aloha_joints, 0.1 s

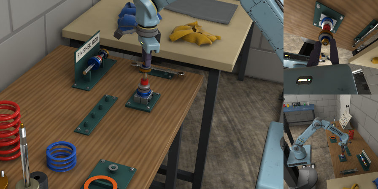R joints 7 39 -9 87 -10 64 110, 617 -124 160, 0 0 -100, 58 -82 0, 26. Torso joints 449. Camera 197 1211 860, 26 -82 -51, -94 -33 6
[0.119, 0.687, -0.157, 1.516, -0.181, 1.110, 1.913, 0.36, 0.449]

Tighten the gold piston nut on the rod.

[0.201, 0.690, -0.014, 1.500, -0.293, 1.112, 1.492, 0.36, 0.449]
